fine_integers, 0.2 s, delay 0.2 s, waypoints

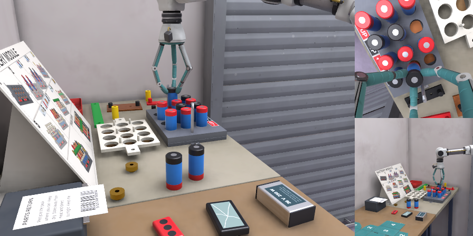R 629 -420 103, 0 0 -100, 72 -69 0, 25, tips 0 -18 198, 17 10 199, -16 9 199. Base. Camera 739 512 320, -13 -94 -31, -99 13 -1
62920,-41969,10333,28871,12278,-36,2531,0,-1847,19778,1729,1003,19890,-1630,916,19867,0,0,0

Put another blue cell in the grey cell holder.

62920,-41969,9933,28883,12279,50,1106,0,134,19097,-1318,-690,18491,1464,-689,18465,8,21,1
